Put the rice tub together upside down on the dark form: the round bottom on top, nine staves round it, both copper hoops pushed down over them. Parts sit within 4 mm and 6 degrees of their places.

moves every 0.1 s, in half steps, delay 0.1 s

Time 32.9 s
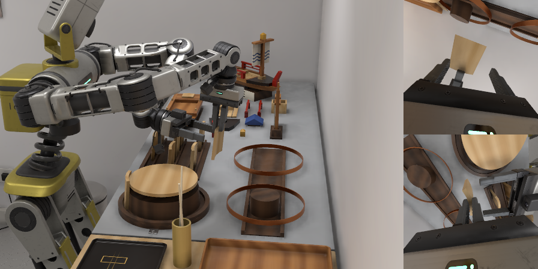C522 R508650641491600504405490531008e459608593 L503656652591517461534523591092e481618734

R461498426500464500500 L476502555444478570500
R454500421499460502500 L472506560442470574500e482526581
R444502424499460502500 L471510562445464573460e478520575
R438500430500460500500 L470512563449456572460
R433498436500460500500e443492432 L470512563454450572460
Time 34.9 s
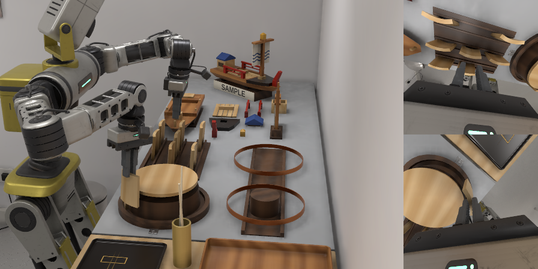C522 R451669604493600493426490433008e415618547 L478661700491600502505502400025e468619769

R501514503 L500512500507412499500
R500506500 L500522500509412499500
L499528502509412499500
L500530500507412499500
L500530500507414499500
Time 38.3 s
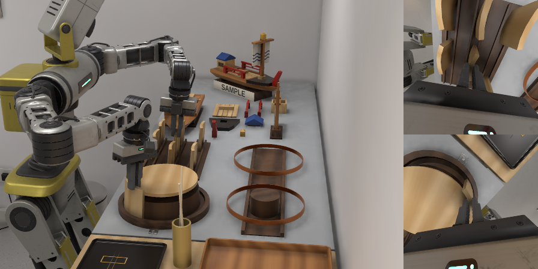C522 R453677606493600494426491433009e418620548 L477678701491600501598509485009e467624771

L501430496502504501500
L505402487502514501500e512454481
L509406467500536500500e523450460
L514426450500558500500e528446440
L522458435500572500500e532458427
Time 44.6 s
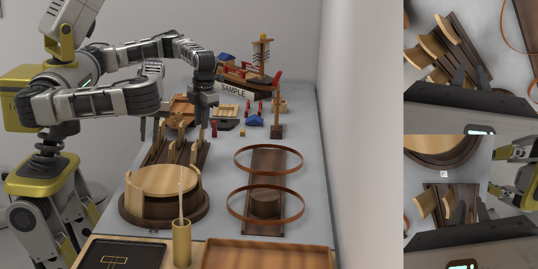C522 R458670678490600499401490494024e463612610 L498669704493600507571510430025e469617767

R510504610503524499500e502496602 L503506579502422501500
R509508590501520498500 L502514564502434501500
R507510559501514498500 L502516544502454501500
R504506532 L501512524500474500500
R504502512502502501500 L501504509500490500500
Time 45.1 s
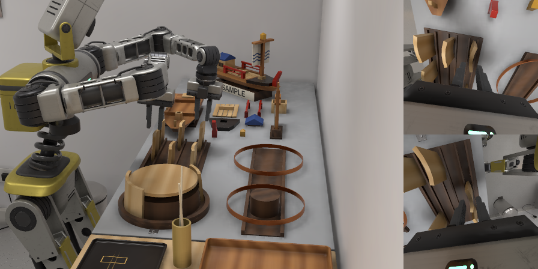C522 R460671702491600501401491513024e462612630 L498672721490599502598510484025e461618779

R501502503 L501500503
hold
R500500500 L500500500
hold
hold
R500506500 L500506500501500498500
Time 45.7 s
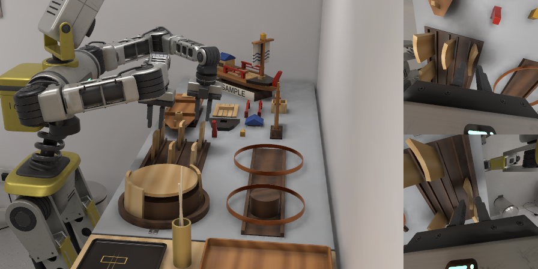C522 R460672703490600502401490513024e462612631 L498672722490599502598510486025e460618779

R500512500 L498514499
R498522499 L498522499
R498528499 L498526499500498500500
R500522500 L498520499
R499512502 L500512500
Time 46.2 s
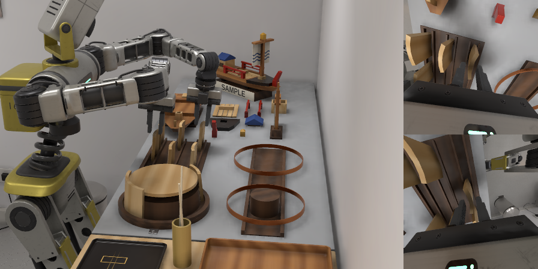C522 R460677703490600501401490513024e463615631 L498677722491600502599509487025e460620779

hold
hold
R501500498500502500475 L500500500500500500475
hold
hold
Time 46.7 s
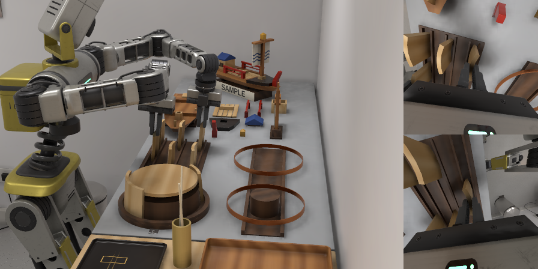C522 R460678703490600502401490514009e463615631 L498678722491600502599509487009e460620779

R500500500
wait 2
R500490500 L500496500
R500476496500498500500 L500490500
R501450481500492500500 L499474497498504499500
R502424462500484500500 L499456493500510500500
R504408437500474500500 L496440488500518500500
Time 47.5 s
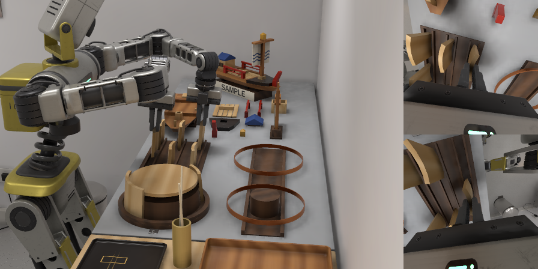C522 R460669701491600501401490510009e463610626 L498674721491600501598509484009e461619779

R504406415498466499500 L495432481500528500500
R505424403498462499500 L494428472500538500500
R507450397499458502500 L495430465500544500500
R506474395499458502500 L494440461502548501500
R506492395497458501500 L491454458502552501500
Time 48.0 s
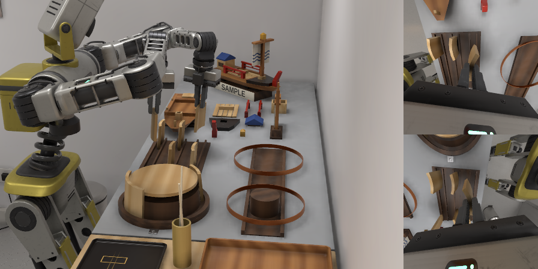C522 R462650676491600498403491475009e460604603 L496655714493600504588509453009e465612772

R507500397497458501500 L491470453500552500500e522476461
R507502397499458502500e465496410 L490486449499552502500e518466462
R508502395500458500500e457492409 L490496444499552502500e517472457
R506500395498458499500e452498416 L489498437500552500500
R507500397497458501500e446496420 L488500433500552500500
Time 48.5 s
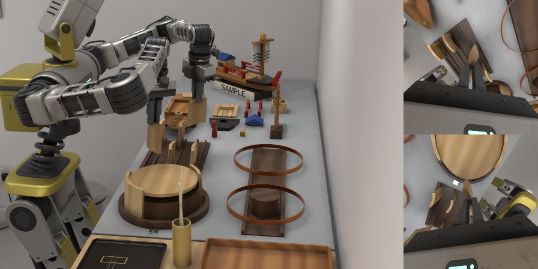C522 R463649647493600495421491439009e450605578 L494649700495600508554510416009e471605760

R507500397499458502500e440498424 L488500428500552500500
R506500399500458500500e434500428 L488500422498552499500
R507500397498458499500e434506434 L486502417498552499500
R507498397498456499500e433516441 L486506412500550500500
R506500399500458500500e435524448 L485512408500550500500
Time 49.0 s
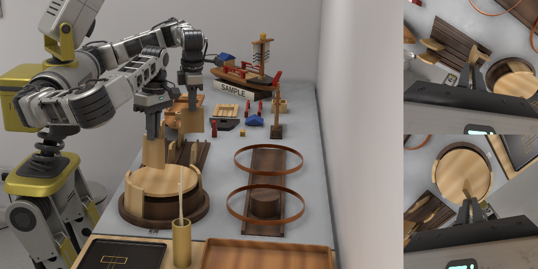C522 R465649618496600492451491413009e432606558 L490650678500600510506510401009e478604741

R508502404500460500500e438524456 L484526405500550500500
R507504412498464499500 L485538408500546500500
R505518433498470499500 L485550419498540499500
R505536457499478502500 L486554432498534499500
R503558482499488502500 L490552449498524499500
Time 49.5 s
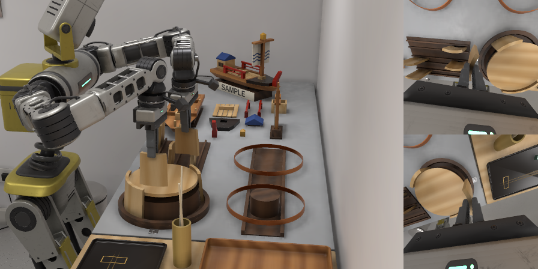C522 R467652595499600491482491402009e418613549 L486660654504600509463510407009e480610719

R501570496 L493548463500516500500
R500566504501498498500 L496538479500508500500
R501556507 L497526490498504499500
R501536507 L499516497
R500520504 L500508500
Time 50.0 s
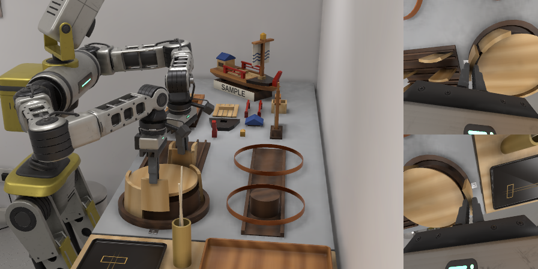C522 R467669594499600491486491401009e418619548 L484670646505600508453510412009e480615714

hold
hold
R500500500
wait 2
R499502502 L498502499
R499504504497500501500 L497506497
R499510508 L494512493500498500500
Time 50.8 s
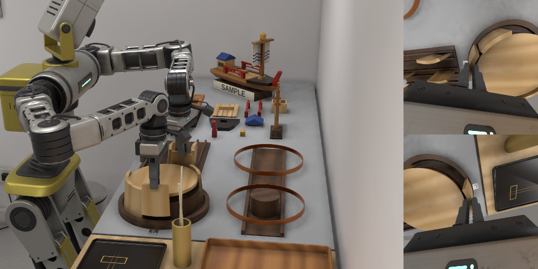C522 R468671595499600491486491401009e418619548 L484671646505600508453509412009e480615714

R501516513 L493516491
R502516512 L495514491
R501512507 L499512493
R500512504 L500514496
R499514502 L499514497
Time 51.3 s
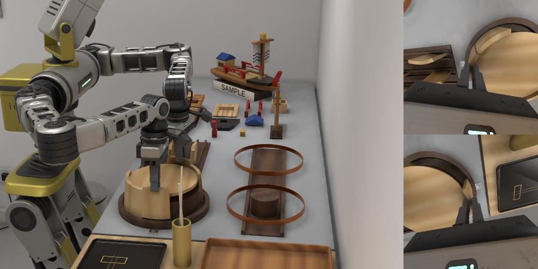C522 R468675598499599490486490401009e420621549 L483675644505600508454510412009e480618712

R500512500 L498510499
R500506500 L500506500
L500504500
hold
hold
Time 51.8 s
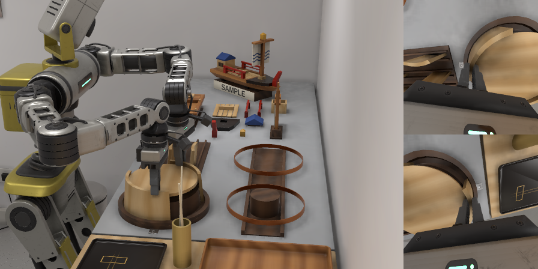C522 R468677598499599490486490401009e420621549 L483677644505600508454509412009e480618712

R500502500502502501516 L500500500500500500516
Re498494499
R500500500500500500500
hold
hold
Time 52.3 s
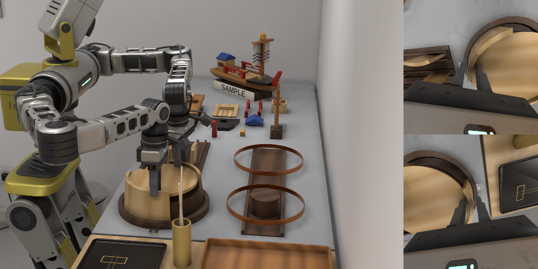C522 R468677598498600490486490402025e420621549 L483677644505600508454509412025e480618712

hold
hold
R500486504500502500500 L500488506500496500500
R504472512500508500500 L501478520500490500500
R513464533500524500500 L500478554500470500500e507484548
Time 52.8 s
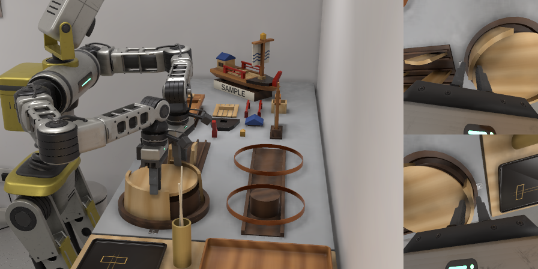C522 R468674599498600490483490402025e422620550 L483675646505600508457510410025e480617714

R520466558500542500500 L500482591500448500500e508484583
R527478582500556500500 L503488622500430500500e502486617
R532492597500566500500 L500496638500420500500
R535498607500570500500e585488573 L498500639501416503500
R537500612500572500500e578486579 L496500634501414503500
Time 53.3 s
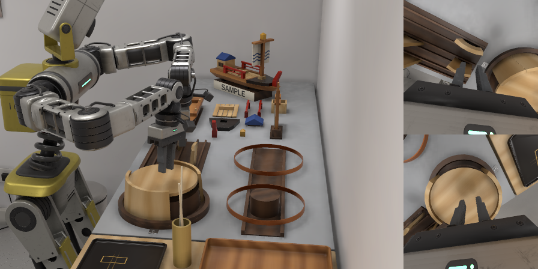C522 R476669622493599492435490425025e442616564 L483672678499600509522509403025e479615745

R537500616501572498500 L496500628502414501500
R537502623501570498500 L496500621502414501500
R538502630500570500500 L497500615502414501500
R539502634500570500500 L495500608502416501500
R537506627501564498500 L495500593500424500500
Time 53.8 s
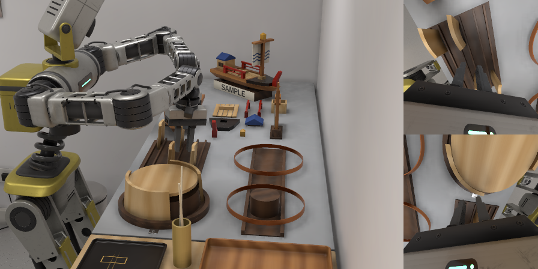C522 R486669657489599498402489482025e460615593 L482672711492600505586510450025e462617777

R531512610501554498500 L497500576500434500500
R522514574501538498500 L498500553502454501500e457500537
R515512543501522498500 L499500530502474501500
R509508516501510498500 L500500511500488500500
hold
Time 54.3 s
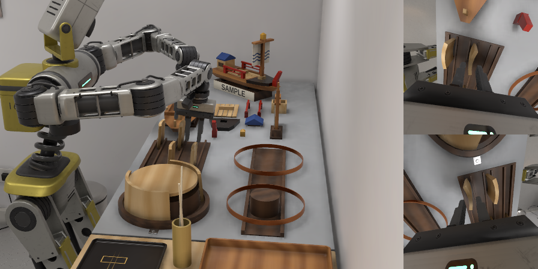C522 R491672675490599501401490514025e464616611 L481672724490600502599510487025e451618787

L500500500
hold
hold
R500506500 L500506500
R500512500 L498512499500502500500
R498522499 L498522499
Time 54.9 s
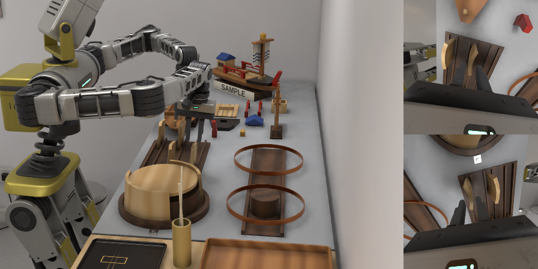C522 R492673675490600501401490514025e464617610 L481673724490600502599510486025e451618787

R498528499 L498526499
R498522499 L498520499
R500512500 L497512501
R500504500
hold
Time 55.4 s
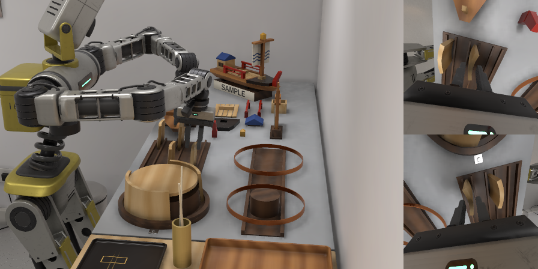C522 R491678675490600501401490514025e464619610 L480678724490600502598510486025e451620787

R500500500500500500475 L502500501500500500475
hold
L500500500
hold
hold
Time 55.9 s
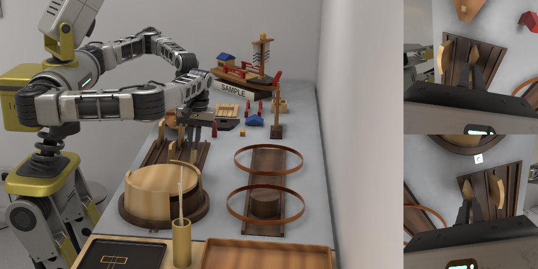C522 R491678675490600501401490514009e464619610 L480678724490600502598510486009e451620787

hold
R501482498500502500500 L499494497
R500460496500508500500 L498484495
R502422484500528500500 L495468485500504500500
R504392469500548500500 L490456472500506500500
R505394455500568500500e481438456 L481460451500508500500
